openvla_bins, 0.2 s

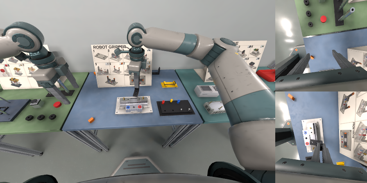R -3 -40 541, 0 68 74, 20 -72 66, 10. L -339 10 470, 0 68 74, -5 -74 67, 99. Base. Camera 512, 0 -67 -74

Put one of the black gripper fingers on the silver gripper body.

111 132 119 128 76 71 0 128 128 128 128 128 128 197 128 128 128
